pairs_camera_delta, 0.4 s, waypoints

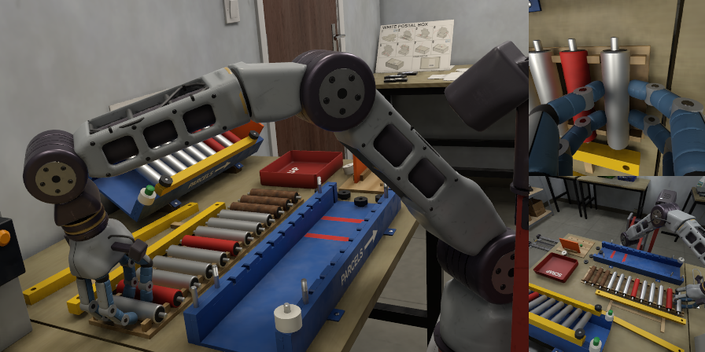R -206 195 801, 24 83 51, -42 56 -71, 21, tips 18 -18 146, 18 18 146, -18 19 146, -18 -18 146. Camera 434, -10 -95 -30

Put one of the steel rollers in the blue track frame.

position x=+17 y=-44 z=-2 grip=-15 thumb thumb_x=+0 thumb_y=+24 thumb_z=-11 index index_x=+0 index_y=-33 index_z=-17 middle middle_x=+0 middle_y=-34 middle_z=-18 ring ring_x=+0 ring_y=+33 ring_z=-17
